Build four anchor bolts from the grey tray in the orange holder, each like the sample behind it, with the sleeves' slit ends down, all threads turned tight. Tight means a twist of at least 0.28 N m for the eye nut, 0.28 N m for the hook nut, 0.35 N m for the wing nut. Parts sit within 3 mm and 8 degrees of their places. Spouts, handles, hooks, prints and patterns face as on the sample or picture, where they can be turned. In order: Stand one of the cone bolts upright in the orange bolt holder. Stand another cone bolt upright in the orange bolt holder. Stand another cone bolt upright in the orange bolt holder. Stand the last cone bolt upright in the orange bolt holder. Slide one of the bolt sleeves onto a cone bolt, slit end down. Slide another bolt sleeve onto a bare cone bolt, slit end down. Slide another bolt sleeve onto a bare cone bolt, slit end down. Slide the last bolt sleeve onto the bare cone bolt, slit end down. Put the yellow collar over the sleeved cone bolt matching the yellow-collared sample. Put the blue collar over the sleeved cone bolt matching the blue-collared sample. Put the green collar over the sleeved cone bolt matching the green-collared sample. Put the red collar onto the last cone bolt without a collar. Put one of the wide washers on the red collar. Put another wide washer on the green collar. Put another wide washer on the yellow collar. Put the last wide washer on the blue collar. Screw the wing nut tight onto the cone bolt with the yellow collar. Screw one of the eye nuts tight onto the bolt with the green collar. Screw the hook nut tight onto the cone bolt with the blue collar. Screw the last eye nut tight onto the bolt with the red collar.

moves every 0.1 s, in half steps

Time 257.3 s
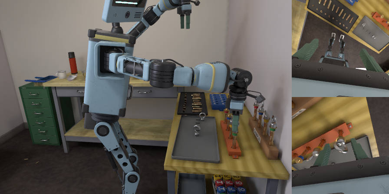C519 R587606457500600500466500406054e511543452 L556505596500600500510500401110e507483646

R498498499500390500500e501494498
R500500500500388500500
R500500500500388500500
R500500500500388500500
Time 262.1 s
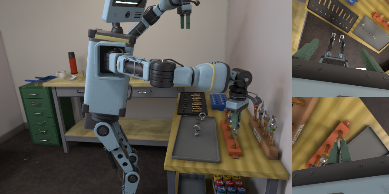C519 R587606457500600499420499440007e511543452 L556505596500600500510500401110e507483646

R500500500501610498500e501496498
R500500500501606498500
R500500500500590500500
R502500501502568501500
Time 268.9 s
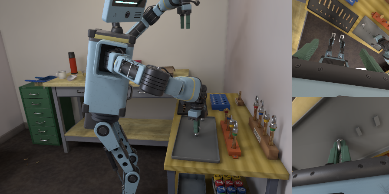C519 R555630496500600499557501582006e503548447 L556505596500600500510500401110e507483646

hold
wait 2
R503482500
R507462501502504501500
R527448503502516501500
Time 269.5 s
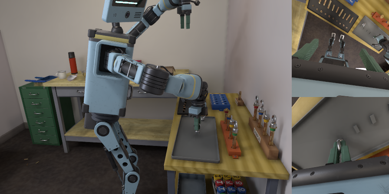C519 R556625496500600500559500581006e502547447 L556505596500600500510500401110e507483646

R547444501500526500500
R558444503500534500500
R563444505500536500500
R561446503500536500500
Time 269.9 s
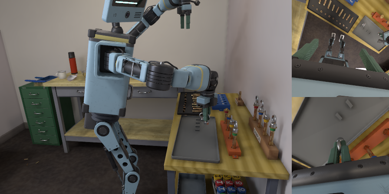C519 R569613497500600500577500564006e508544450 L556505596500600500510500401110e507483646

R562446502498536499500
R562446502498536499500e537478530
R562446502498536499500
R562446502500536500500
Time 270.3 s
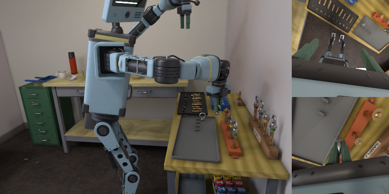C519 R582601497500600500591500540006e515540456 L556505596500600500510500401110e507483646

R563446505500536500500
R561448503500536500500
R557454502498534499500
R538486502498522499500
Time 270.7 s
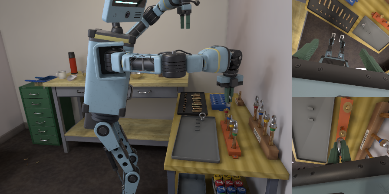C519 R595591498500600500599500516006e523537466 L556505596500600500510500401110e507483646

R517518502500510500500
R504524498
hold
hold
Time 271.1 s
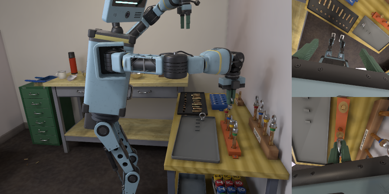C519 R596594498500600500599500514006e525538468 L556505596500600500510500401110e507483646

hold
R499514502
R499528502498500499500
R499538502
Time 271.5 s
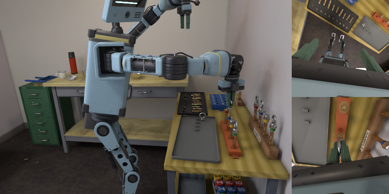C519 R596598498501600499599500514006e525540468 L556505596500600500510500401110e507483646

R500538500
R500532500e502506501
R500518500
R500506500
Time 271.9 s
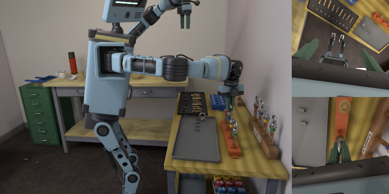C519 R595604498501600499599500514006e525541468 L556505596500600500510500401110e507483646

hold
hold
hold
R500504500500524500500
R500504500500552500500
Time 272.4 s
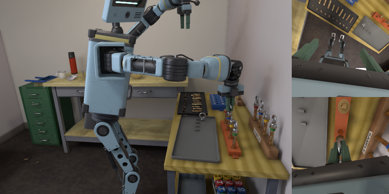C519 R595604498501600499600499508006e525541468 L556505596500600500510500401110e507483646

R500504500500580500500
R500504500500600500500
R500504500501610498500e500498500
R500504500501612498500
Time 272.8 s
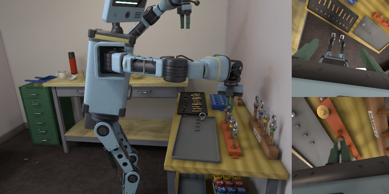C519 R595604498501600499583499444006e525542468 L556505596500600500510500401110e507483646

R500504500501612498500
R500504500500612500500
R501504498500612500500e498500499
R501504498500612500500
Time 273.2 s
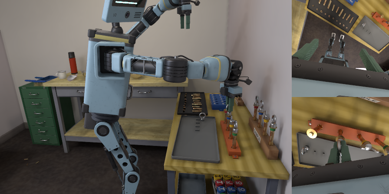C519 R596604498501600499515499401006e525542468 L556505596500600500510500401110e507483646

R500504497501612498500
R498504499501612498500e500500497
R498504499500610500500
R500504500500610500500
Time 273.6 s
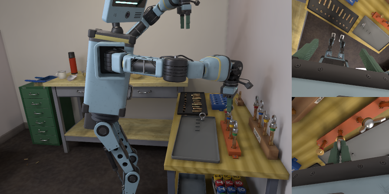C519 R595604498501600499438500421006e525542468 L556505596500600500510500401110e507483646

R500504500500612500500
R498504499500612500500e500498500
R498504499500612500500
R498504499500612500500
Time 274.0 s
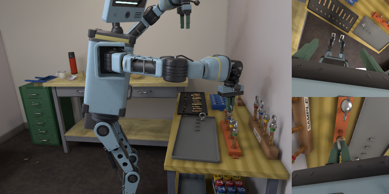C519 R595604498501600499400501492006e525542468 L556505596500600500510500401110e507483646

R498504499500610500500
R498504499500608500500e500498500
R500502500500592500500
R500502500500568500500
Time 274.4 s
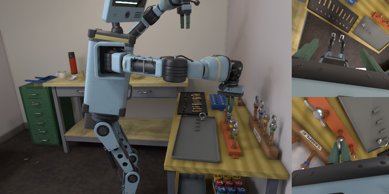C519 R595604498501600499422501562006e525542468 L556505596500600500510500401110e507483646

R500502500500538500500
hold
hold
R500504500499500502540
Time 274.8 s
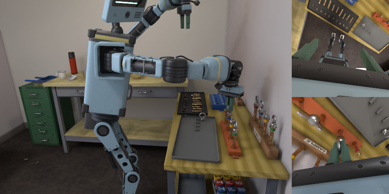C519 R595604498501600499433501575006e525543468 L556505596500600500510500401110e507483646

R500504500499500502540
R500500500500498500540
hold
hold
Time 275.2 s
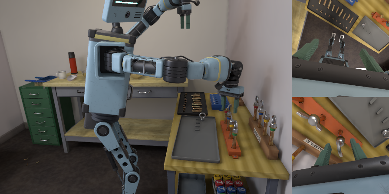C519 R595605498500600499433501574055e525543468 L556505596500600500510500401110e507483646

hold
R500500500500496500500
R500500500500476500500
R500500500500450500500
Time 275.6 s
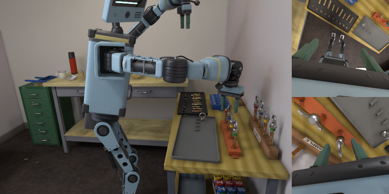C519 R595604498500600499428501569055e525543468 L556505596500600500510500401110e507483646

R500502500500420500500
R500502500500398500500e500496500
R500500500500390500500
R500498500500388500500
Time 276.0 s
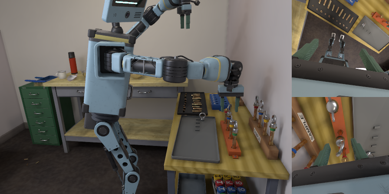C519 R595604498501600499400501508055e525542468 L556505596500600500510500401110e507483646

R499502502499388502500
R500500500499390502500e503496500
R500500500500390500500
R500500500500390500500
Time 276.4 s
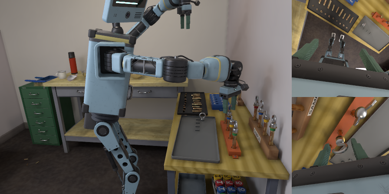C519 R595605498501600499426500433055e525543467 L556505596500600500510500401110e507483646

R502498501500388500500e500496503
R500500500499388502500
R500502500499388502500
R500504500499388502500
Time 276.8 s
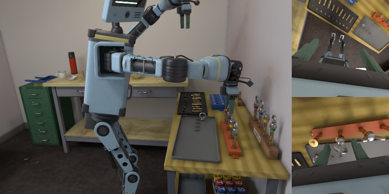C519 R595605498501600499500499400055e525542468 L556505596500600500510500401110e507483646

R500500500500388500500e501496498
R500498500500390500500
R498500499499390502500
R500500500499390502500
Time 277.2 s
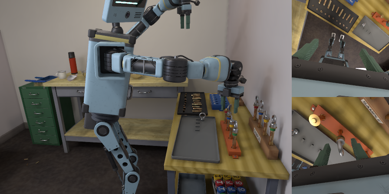C519 R595604498501600499573499432055e525542468 L556505596500600500510500401110e507483646

R500500500500388500500e504496501
R500502500500388500500
R500500500500388500500
R500500500499390502500
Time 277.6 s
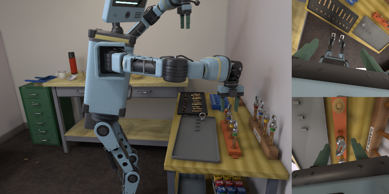C519 R595605498501600499600499508055e525542467 L556505596500600500510500401110e507483646

R500500500499388502500e502494501
R500500500500388500500
R500498500500388500500
R500500500500390500500
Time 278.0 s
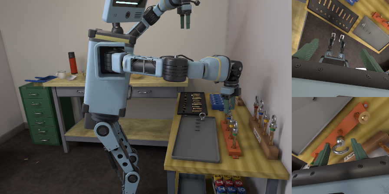C519 R595604498501600499562500579055e525542467 L556505596500600500510500401110e507483646

R500502500499390502500e502496501
R500500500499392502500
R500498500500410500500
R500500500502432501500
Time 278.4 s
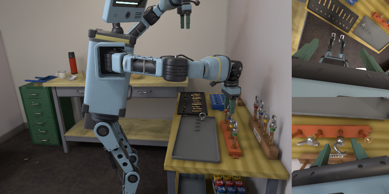C519 R595604498501600499491501600055e525542467 L556505596500600500510500401110e507483646

R500502500500462500500
R500500500500488500500
hold
R500500500
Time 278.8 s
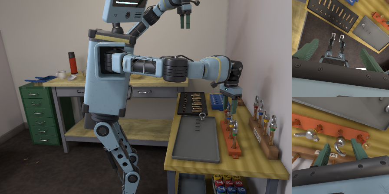C519 R595605498500600499474501597055e525542467 L556505596500600500510500401110e507483646

R500500500500500500460
R500500500500500500460
R500500500500500500460
R500500500500500500468
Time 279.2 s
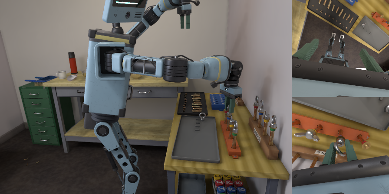C519 R595605498500600499474501597018e525542467 L556505596500600500510500401110e507483646

hold
hold
R500500500500504500500
R500500500500526500500
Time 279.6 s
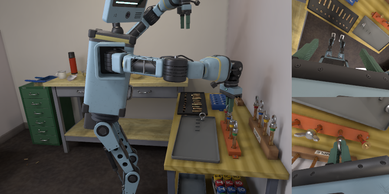C519 R595605498500600499475501597007e525542467 L556505596500600500510500401110e507483646

R500500500500552500500
R500500500500580500500e500494503
R500500500500600500500
R500500500498608499500
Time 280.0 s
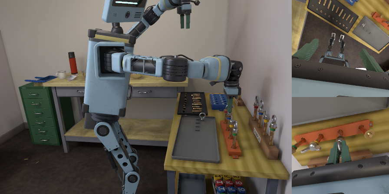C519 R595604498500600500529500596007e525542468 L556505596500600500510500401110e507483646

R500502500498612499500
R501500498500612500500e501498498
R500500497500610500500
R500500497500610500500
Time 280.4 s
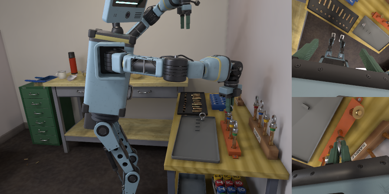C519 R595605498501600500590500544007e525542467 L556505596500600500510500401110e507483646

R498500499500612500500e499498502
R498500499499612502500
R500500500499610502500
R498502499499610502500
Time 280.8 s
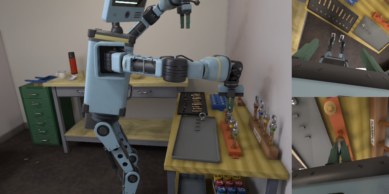C519 R595605498501600500593499464007e525542468 L556505596500600500510500401110e507483646

R498500499499612502500e503496500
R498500499499612502500
R498500499499610502500
R498500499499610502500
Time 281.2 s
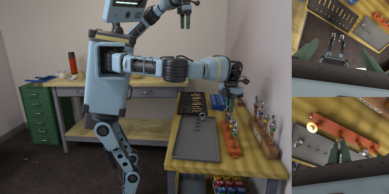C519 R596605498501600499537499407007e525542467 L556505596500600500510500401110e507483646

R497500500500612500500e502498501
R497500500500612500500
R497500500502612501500
R497500500502612501500e503500503
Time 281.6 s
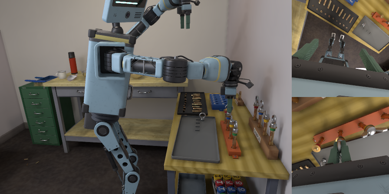C519 R595605498502600499457500410007e524543467 L556505596500600500510500401110e507483646

R499500502500612503500
R499500502502612501500
R499500502502610501500e502500501
R499500502502612501500
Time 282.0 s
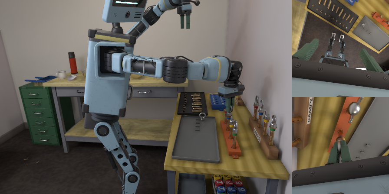C519 R595605498501600499404501470007e525543467 L556505596500600500510500401110e507483646

R499500502502612501500
R499500502500612500500e500500500
R499500502501608498500
R500500500501592498500
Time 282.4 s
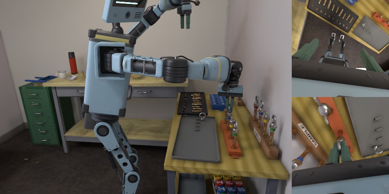C519 R595605498501600499413501549007e525543468 L556505596500600500510500401110e507483646

R500500500502568501500
R500500500500538500500
R500500500500514500500
R500500500
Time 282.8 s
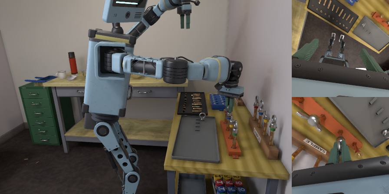C519 R595605498500600499433501575007e525544468 L556505596500600500510500401110e507483646

hold
R500500500500498500540
R500500500500498500540
R500500500500500500540
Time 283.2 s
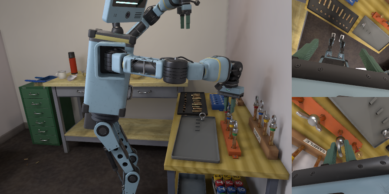C519 R595605498500600499433501574028e525544468 L556505596500600500510500401110e507483646

R500500500500500500527
hold
hold
R500500500500496500500
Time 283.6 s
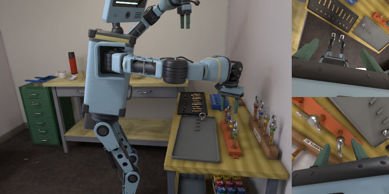C519 R595605498500600499433501574055e525544468 L556505596500600500510500401110e507483646

R500500500500476500500e500492500
R500500500500450500500
R500500500500420500500
R500502500500400500500
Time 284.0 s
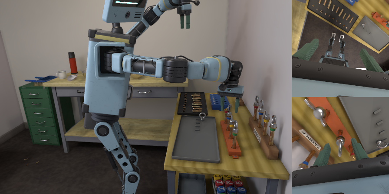C519 R595605498501600499411501546055e525543468 L556505596500600500510500401110e507483646

R500500500500392500500e500496500
R500500500499390502500
R500498500499388502500
R500502500500388503500
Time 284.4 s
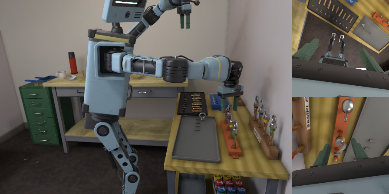C519 R595605498500600499406500467055e525543468 L556505596500600500510500401110e507483646

R500500500500390500500e501496498
R500500500500388500500
R500500500500388500500
R500500500502388501500
